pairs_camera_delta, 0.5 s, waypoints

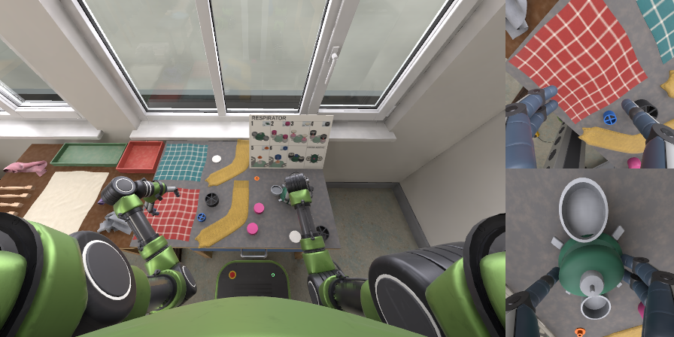R 191 125 909, 0 54 84, -35 79 -51, 82, tips 0 -49 145, 12 51 147, -12 49 147. L -380 151 792, 0 54 84, 71 -59 38, 93, tips 0 56 145, 12 -54 146, -12 -54 146. Base. Head 0 57. Camera 1633, 0 -54 -84

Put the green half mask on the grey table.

R: position x=+0 y=+6 z=+10 rotation rx=+0.1 ry=+0.0 rz=+0.0 grip=-15 thumb thumb_x=+0 thumb_y=+7 thumb_z=+0 index index_x=+0 index_y=-8 index_z=+0 middle middle_x=+0 middle_y=-5 middle_z=+0 | L: position x=+0 y=+0 z=+0 grip=+1 thumb thumb_x=+0 thumb_y=+0 thumb_z=+0 index index_x=+0 index_y=+0 index_z=+0 middle middle_x=+0 middle_y=+0 middle_z=+0 | base forward=+0 left=+0 turn_left=+0.0
